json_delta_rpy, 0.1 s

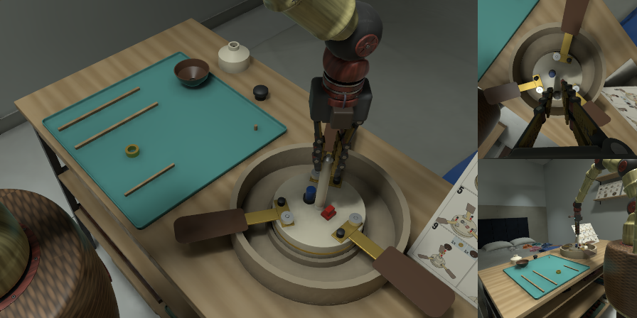R 617 -170 209, 0 0 -100, 78 -63 0, 19. Base. Camera 135 -542 868, 40 54 -74, 79 -61 -1

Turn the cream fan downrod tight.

{"arm": {"position": {"x": 0.1, "y": 0.3, "z": -0.1}, "rotation": {"roll": 0.1, "pitch": 0.3, "yaw": -11.8}, "grip": 0.00}}
